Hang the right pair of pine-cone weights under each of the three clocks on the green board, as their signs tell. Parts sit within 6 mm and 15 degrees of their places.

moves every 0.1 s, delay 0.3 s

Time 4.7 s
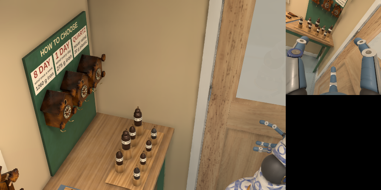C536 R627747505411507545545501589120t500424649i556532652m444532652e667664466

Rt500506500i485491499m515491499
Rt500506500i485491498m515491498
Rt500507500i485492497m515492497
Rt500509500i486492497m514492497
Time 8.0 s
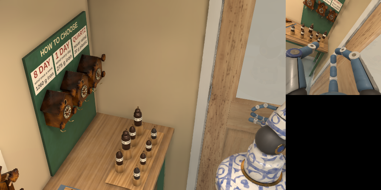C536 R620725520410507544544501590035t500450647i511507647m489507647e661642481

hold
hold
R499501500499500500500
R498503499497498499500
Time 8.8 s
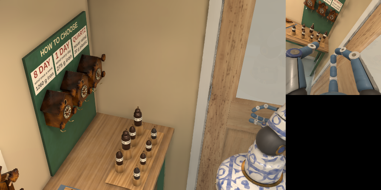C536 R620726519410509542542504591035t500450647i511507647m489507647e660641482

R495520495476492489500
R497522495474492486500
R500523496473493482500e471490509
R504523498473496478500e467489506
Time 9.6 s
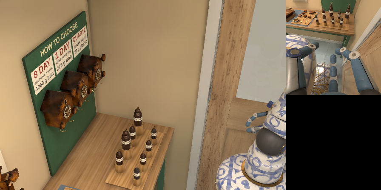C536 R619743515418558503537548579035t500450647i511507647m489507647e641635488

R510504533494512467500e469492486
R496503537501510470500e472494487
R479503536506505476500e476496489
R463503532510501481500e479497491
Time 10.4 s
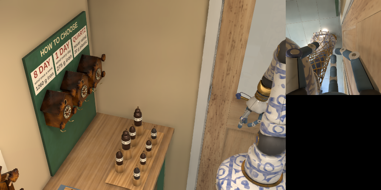C536 R617751538483598505580510560035t500450647i511507647m489507647e619630481

R428491503516494505500
R429490496515494508500
R429489489513493511500
R433488482510493512500
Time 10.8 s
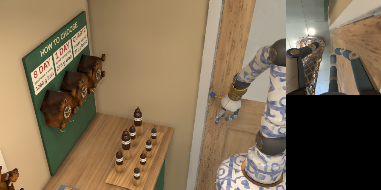C536 R590750546487595527576492565035t500450647i511507647m489507647e613629478

R440489477507493512500
R446489474505493512500
R454491474503494511500
R463492476502495509500
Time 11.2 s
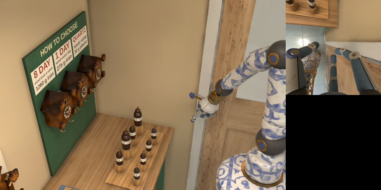C536 R561744542470586541571491570035t500450647i511507647m489507647e610629474

R472494480501496507500
R482496485500497505500
R491499492500498503500
hold
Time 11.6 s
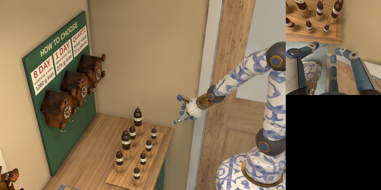C536 R543740533454578542566498575035t500450647i511507647m489507647e610629472

hold
hold
R496506504501499502500
R491514509503499504500
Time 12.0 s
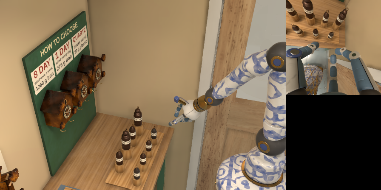C536 R539739530451577541564500577035t500450647i511507647m489507647e610629472

R486524516505497507500
R484532519507496509500
R485535519508495512500
R488534517509494514500
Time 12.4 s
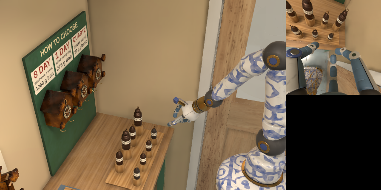C536 R536743533447573543563500578035t500450647i511507647m489507647e603631480

R492531514509494515500
R494530513509494515500
R494529511509494514500
R494529510509495515500
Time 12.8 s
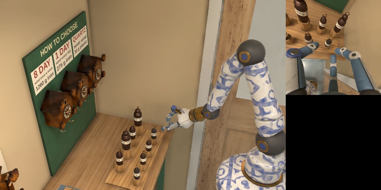C536 R530757540432558545556501583035t500450647i511507647m489507647e588645505

R494528509509496514500
R495525508509497513500
R496520506507498510500
R498513504505499507500
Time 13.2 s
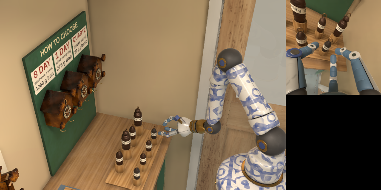C536 R526768545419536545549502587035t500450647i511507647m489507647e581668526

R499507501
hold
hold
hold
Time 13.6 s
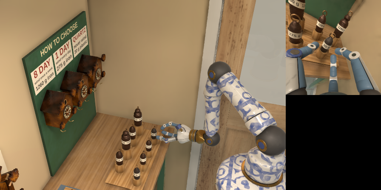C536 R525775548414521546547500588035t500450647i511507647m489507647e578683533

R493500501500503500500t500505500i495497500m505497500
R486501502500506500500
R484502503500508500500t500505500i495497500m505497500
R485502504500508500500t500505499i495497499m505497499
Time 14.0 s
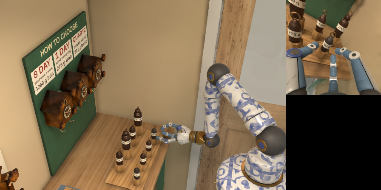C536 R523775548414521547548500588034t500451647i511506647m489506647e578683532

R489502503500506499500t500505500
R493501502500503499500t500505500
Rt500504500m503499499
R499500500500501500500t500505500
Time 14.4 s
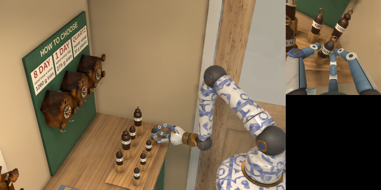C536 R517776550420521556557500582022t500457646i507503647m493503647e574684531

Rt500505500
Rt500505500
Rt500501500
Rt500503499i493497496m507497496
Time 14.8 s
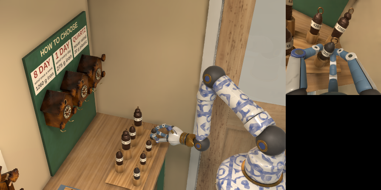C536 R517776550421521557558500581018t500463647i507503648m493503648e573685530

Rt500506498i489494493m511494493
Rt500508498i488494493m512494493
Rm512494493
hold
R500498500
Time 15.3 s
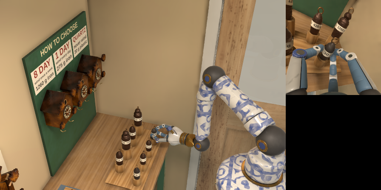C536 R517777550421521557558500581016t500465646i506502647m494502647e573685530

R500490500
R500479501
R499466501
R495457501
R485455503500499500500e510456476
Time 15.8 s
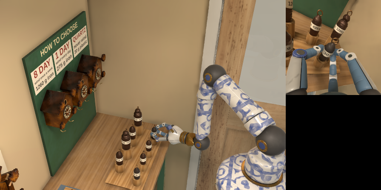C536 R517772550421521557558500581016t500465646i506502647m494502647e575680529

R475456506500498500500
R466457508500498501500
R464459511500498501500
R461462515500498500500
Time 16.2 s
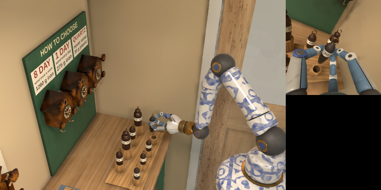C536 R511754551420522556557500582016t500465646i506502647m494502647e579662520

R460467519500497500500
R458474524500497500500
R457483529500497500500
R458493534500497500500
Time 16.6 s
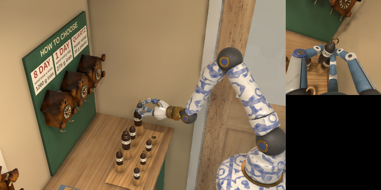C536 R494738557418521553555500584016t500465646i506502647m494502647e581653513

R460501537500497500500
R461506538500497500500
R462509538500497500500
R463513537500497500500
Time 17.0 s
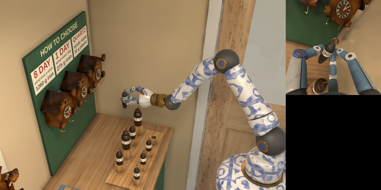C536 R476733571416521550551500586016t500465646i506502647m494502647e577660517

R467514534500498500500
R474513527500498500500
R483510519
R492506510
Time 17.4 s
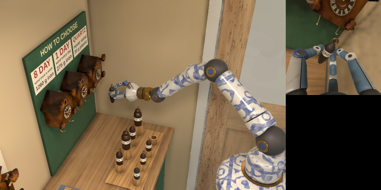C536 R460737586414522547548500588016t500465646i506502647m494502647e571677525

hold
hold
R501501500
hold
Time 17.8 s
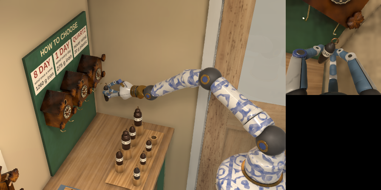C536 R455740592414522546547499588016t500465646i506502647m494502647e569685527

hold
R495497501
R489494502501501500500
R487497503
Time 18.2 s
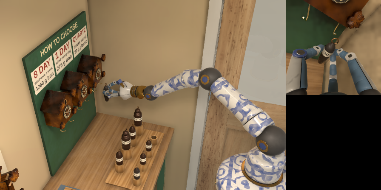C536 R455740592414522546547499588016t500465646i506502647m494502647e569685528

R488501503
R491505503
R492506502
R493506502
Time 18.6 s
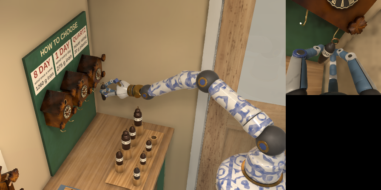C536 R450739593414522547548499588016t500465646i506502647m494502647e566689526

R495506501
R498504501
hold
hold
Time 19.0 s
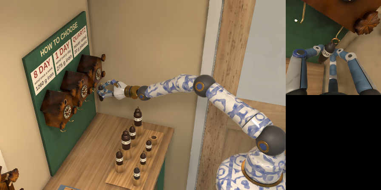C536 R447742594414521547548499588015t500465646i506502647m494502647e564694526

Ri488495493
Rt500494500i502503500m498502500
Rt500491501
Rt500491501m498502500
Rt500491501i502502500m498502500
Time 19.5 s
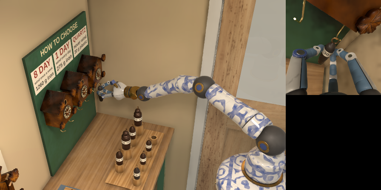C536 R447742594414521547548499588016t500465646i506502647m495502647e564695526

Rt500493500i502502500m498502500
Rt500494499
Ri502501500m498502500
Ri502501500m498501500
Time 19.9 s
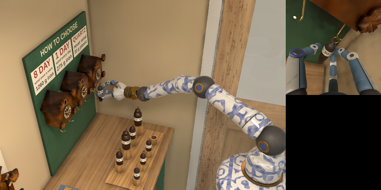C536 R447742594414521547548499588028t500454647i508505647m492504647e564695526

Ri502501500m498501500
Rm498501500
hold
hold
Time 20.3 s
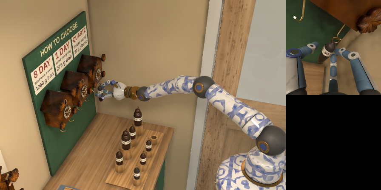C536 R447742594414521547548499588035t500449646i511506647m489506647e564695526

R508497496
R517493492
R528489486
R534487480500499500500
R537485473500498500500e522454492
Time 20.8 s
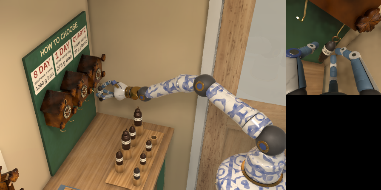C536 R451741592414521547548499588036t500449646i512507647m488507647e566689526

R536484467499497500500
R534487463499497500500
R534490461
R534495460500497500500
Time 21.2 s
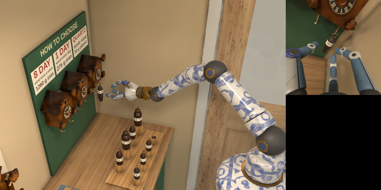C536 R466735581413521545546499589036t500449646i512507647m488507647e575671524

R534498459500497500500
R533501459500497500500
R533503458
R533508459500498500500
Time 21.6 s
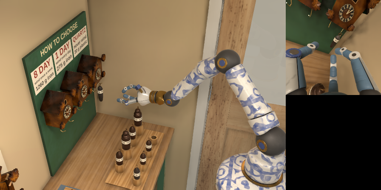C536 R481733564412521542543499590036t500449646i512507647m488507647e583657518

R532512461499498500500
R531519463499497500500
R530526466500497500500
R529534470
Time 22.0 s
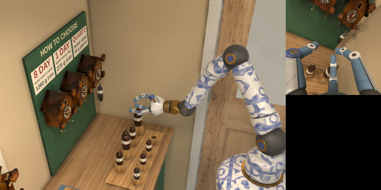C536 R495736547411521540540500591036t500449646i512507647m488507647e587651513

R526540474500498500500
R523544479
R521546484500498500500
R518546487500497500500
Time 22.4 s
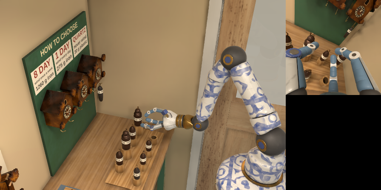C536 R507749534409521537537500593036t500449646i512507647m488507647e584658520

R515543490
R511535493500499500500
R507524496
R504512498
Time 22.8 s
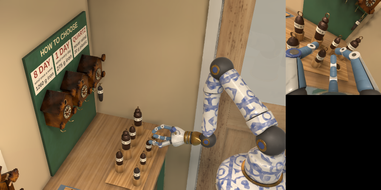C536 R515768528408521534535500594036t500449646i512507647m488507647e578679531

hold
R500500500
hold
R498500501t500503501i497498500m503498500
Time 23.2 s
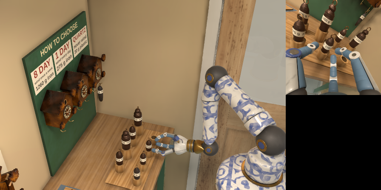C536 R517775527408521534534500594036t500449646i512507647m488507647e577686533

R493501503499499500500t500505501i495497500m505497500
R487503505499498500500t500505500
R484504505499497500500t500505500i495497500m505497500
R485503504t500505499i495497499m505497499
R488502503500498500500t500505500e494500496
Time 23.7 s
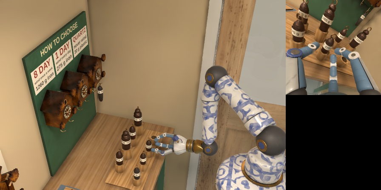C536 R515775528408521533534501594029t500453647i509505647m491505647e576686533

R492501501t500505500
R496500500t500505500m503499499
Rt500505500
R500500499t500505500
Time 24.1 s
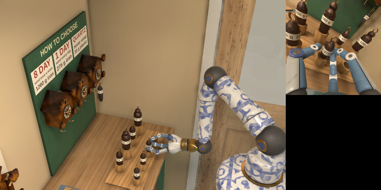C536 R509777529407521530530501595021t500459647i506502648m493503647e574686532

Rt500505500
Rt500504499i492497496m508497496
Rt500513496i482491488m519490488
Rt500521492i473485478m528485478
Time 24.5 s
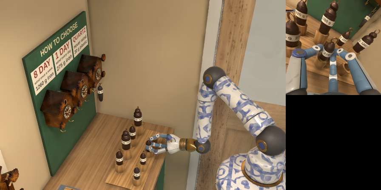C536 R508777529407521530530501595018t500464647i506502648m493503648e574686531

Rt500523491i470484474m530483474
Rt500524491i470484474m530484474
Rt500523491
R500498500
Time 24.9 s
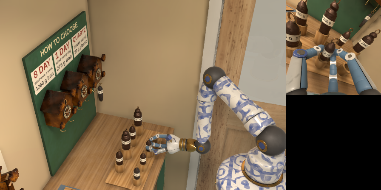C536 R508777529407521530530501595014t500466646i505501647m495502647e574686531

R500489500
R500478500
R499465501
R495456503499501501500
R486454508499503501500
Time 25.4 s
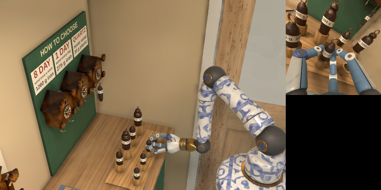C536 R508774529407521530530501595013t500467646i505501647m495502647e576682530

R476456514500505500500
R466460518500506500500
R460466519499506500500
R455471519499506500500
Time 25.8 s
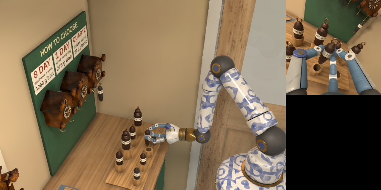C536 R504756532408521532533501594013t500467646i505501647m495502647e580663522

R452477519500507500500
R450483518500506500500
R447488518500506500500
R447493518500506500500
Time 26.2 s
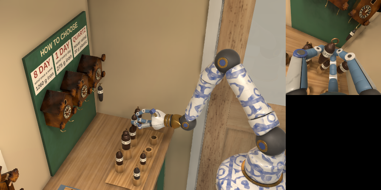C536 R487743540411522540541502591013t500467646i505501647m495502647e578657514

R447497516500506500500
R448500514500505500500
R451502513500504500500
R462502510500504500500
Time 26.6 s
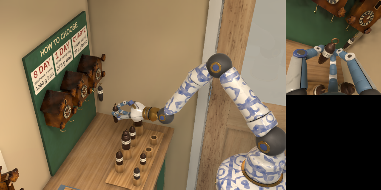C536 R465738548415522548549502587013t500467646i505501647m495502647e567664511

R474502507
R488502503
R497501502
hold
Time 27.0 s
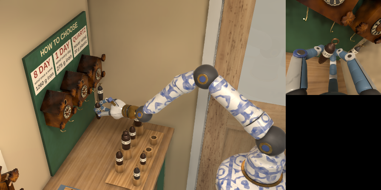C536 R446738553418522553555502584013t500467646i505501647m495502647e557673508

hold
R493498502501501500500
R487497504501501499500
R485499504
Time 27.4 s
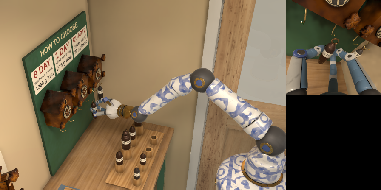C536 R444739554418522553555502584013t500467646i505501647m495502647e557674508

R489503504
R490505504
R492506503
R494506502
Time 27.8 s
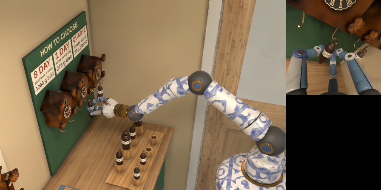C536 R439739555419523554555501583013t500467646i505501647m495502647e553678507

R497506501
R498503500
hold
hold
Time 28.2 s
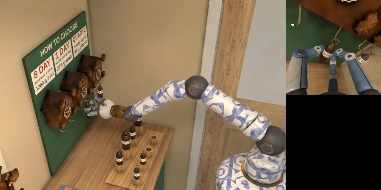C536 R435741556419523554555501583013t500467646i505501647m495502647e551683507

Rt500502499i485493489m514493489
Rt500481500i505505500m494504500
Rt500480501
R500501500t500478500i506506500m494505500
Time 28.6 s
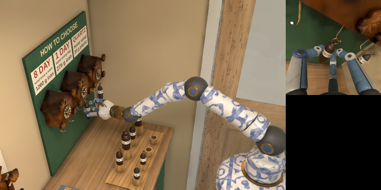C536 R435742556419522554555501583013t500467646i505501647m495502647e551683507

Rt500491500i504504501
Rt500501500m498502500
Rt500506500
Ri501500500
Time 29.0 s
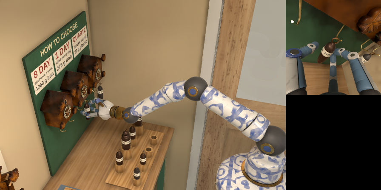C536 R435742556419522554555501583037t500444646i510506646m490505646e551683507

Rt500503500
hold
hold
R509496496
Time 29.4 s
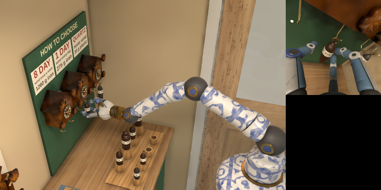C536 R435742556419522554555501583036t500449646i512507647m488507646e551683507

R519493490
R529490484
R536489479500499500500
R542489474500497500500
R545491471500496500500
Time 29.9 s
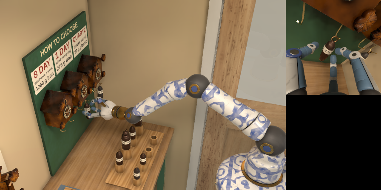C536 R440740554419522554555501583036t500449646i512507647m488507646e555676507

R545493469500495500500
R544493468501495500500
R543495468501496500500
R543496467500496500500
